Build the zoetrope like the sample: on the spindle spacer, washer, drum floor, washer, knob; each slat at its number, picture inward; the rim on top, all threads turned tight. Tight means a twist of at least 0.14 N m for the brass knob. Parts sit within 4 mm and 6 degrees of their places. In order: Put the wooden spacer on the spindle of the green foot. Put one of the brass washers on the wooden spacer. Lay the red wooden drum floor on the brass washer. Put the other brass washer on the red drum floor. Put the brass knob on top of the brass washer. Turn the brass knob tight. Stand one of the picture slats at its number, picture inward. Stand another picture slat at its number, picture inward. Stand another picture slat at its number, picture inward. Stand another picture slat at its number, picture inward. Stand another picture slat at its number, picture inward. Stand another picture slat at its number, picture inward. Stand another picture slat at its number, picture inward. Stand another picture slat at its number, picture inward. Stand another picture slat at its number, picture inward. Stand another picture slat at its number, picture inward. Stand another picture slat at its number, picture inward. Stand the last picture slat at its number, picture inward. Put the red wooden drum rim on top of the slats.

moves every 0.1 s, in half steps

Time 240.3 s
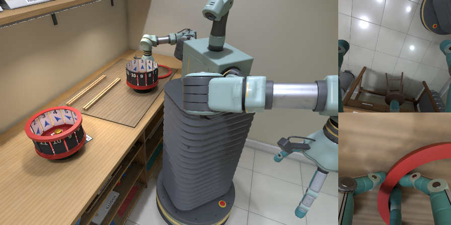C538 R469683604500600500569500572020t500477646i511509643m487511643e538617610 L584605325500600500457500590142t500582647i571459647m429459647e523564355

R502498500t500511496
R502498502500502500500i497495498
R502490502m503493498
R502480502
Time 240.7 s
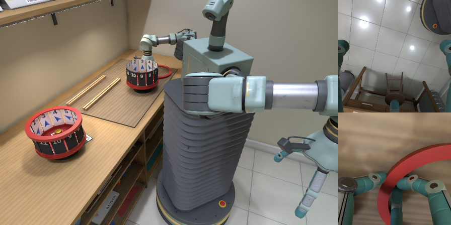C538 R469683604500600500570500572015t500477646i508508641m491510643e538617610 L584605325500600500457500590142t500582647i571459647m429459647e523564355

R502458500
R502436500
R502410500e498462504
R504388500e498452504
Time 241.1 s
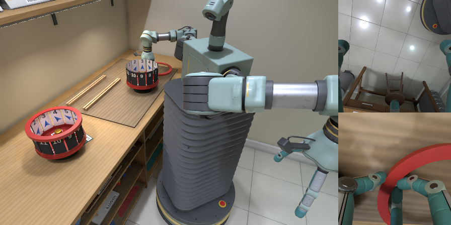C538 R469675605500600500570500572016t500477646i508508642m491510643e539612610 L584605326500600500457500590142t500582647i571459647m429459647e523564355

R504370498e496444504
R502362498
R502362498
R502368496t500511496i499494499m503493497
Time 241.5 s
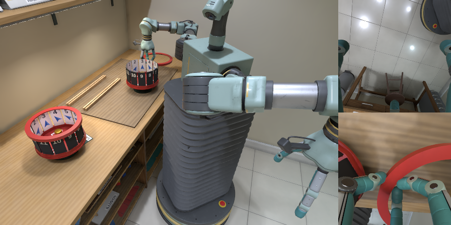C538 R469655605500600500570500571016t500477646i507508642m491510643e538603611 L584605325500600500457500590142t500582647i571459647m429459647e523564355

R499384488e486440499
R494406476
R486436455
R478462432
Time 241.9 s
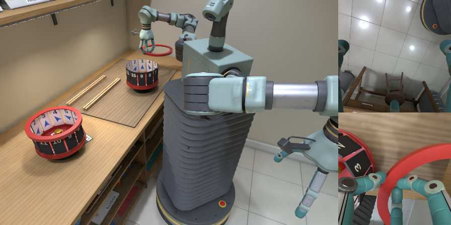C538 R468639601500600500570500572016t500477646i508508642m491510643e536595611 L584605325500600500457500590142t500582647i571459647m429459647e524564355

R469482406
R463494387e420516505
R458498373e398522502
R457500367e385522497
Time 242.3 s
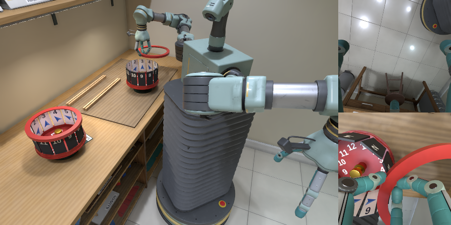C538 R462637585500600500570500572016t500477646i508508642m491510643e525596611 L584604325500600500457500590142t500582647i571459647m429459647e524564355

R455500366e372524490
R457500365
R458502369
R460502373
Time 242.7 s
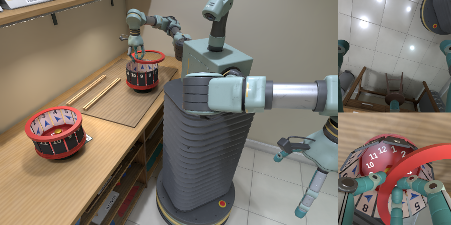C538 R454638564500600500570500572016t500477646i508508642m491510643e504599609 L584605325500600500457500590142t500582647i571459647m429459647e524564355

R463504389i499493497m502492497
R471504406
R480504432
R488502453
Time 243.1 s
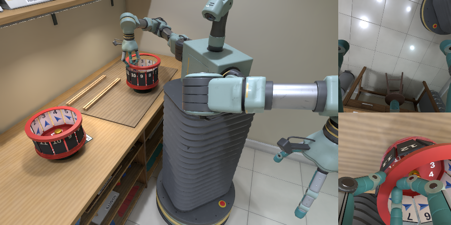C538 R449639549500600500570500571015t500477646i508507642m491510643e488600604 L584605325500600500457500590142t500582647i571459647m429459647e524564355

R494500474
hold
hold
hold
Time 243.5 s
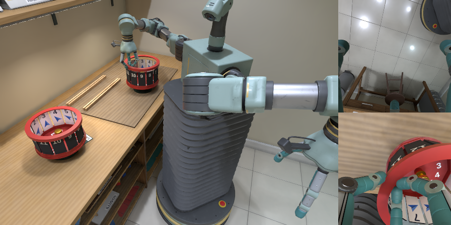C538 R448639545500600500570500572015t500477646i508507642m491510643e484600602 L584605325500600500457500590142t500582647i571459647m429459647e524564355

R502498500
hold
R502500500i500493499m501492498
R502504500
R502510502502500502500
R502514502
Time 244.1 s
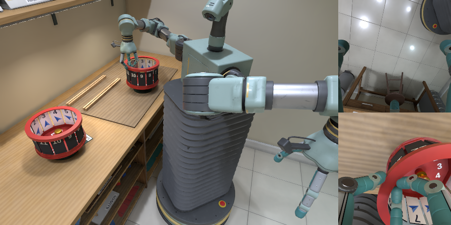C538 R447640545500600500570500572015t500477646i508507642m491510643e484600602 L584605325500600500457500590142t500582647i571459647m429459647e524564355

R502516502
R502516502
R502516502
R500514500
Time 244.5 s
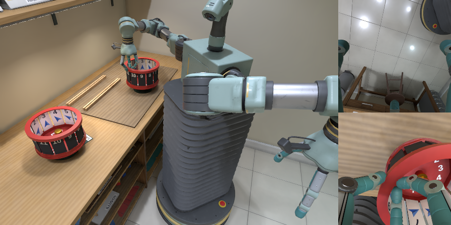C538 R447643545499600501570500572015t500477646i508507642m491510643e485600602 L584605325500600500457500590142t500582647i571459647m429459647e524564355

R502512500
hold
hold
hold
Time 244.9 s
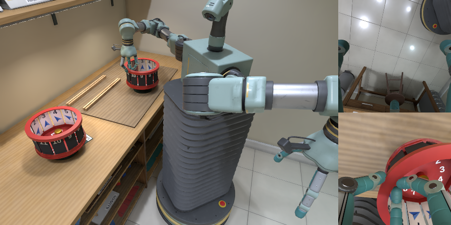C538 R447645545499600501570500572015t500477646i508507642m490509643e485600603 L584605325500600500457500590142t500582647i571459647m429459647e524564355

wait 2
Rt500509496i499496498m501495498
R502498502t500503499i500498500m500498500
Rt500499500i501500500m499500500
Rt500498500i502501500m498501500
Rt500497500i504502500m497502500
Rt500497499i505502500m496502500
Rt500491500i516507503m486506502
